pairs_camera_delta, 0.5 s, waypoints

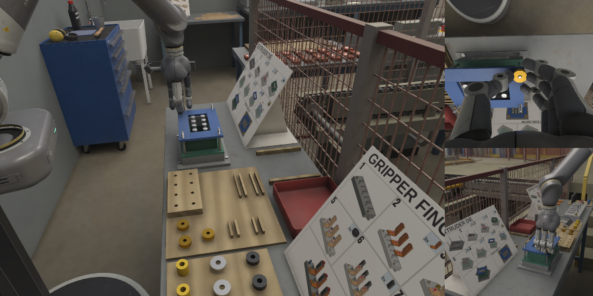R -148 -151 1076, 4 85 52, -7 -52 85, 23, tips 0 -22 175, 30 15 175, 0 24 178, -30 14 175. Base. Camera 1427, -4 -85 -53

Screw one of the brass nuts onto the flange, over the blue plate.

position x=+0 y=-1 z=+2 rotation rx=+2.6 ry=+53.5 rz=+32.8 grip=-15 thumb thumb_x=+0 thumb_y=+8 thumb_z=-3 index index_x=+0 index_y=+2 index_z=+1 middle middle_x=+0 middle_y=-10 middle_z=-3 ring ring_x=+0 ring_y=+3 ring_z=+1 | base forward=+0 left=+0 turn_left=+0.0
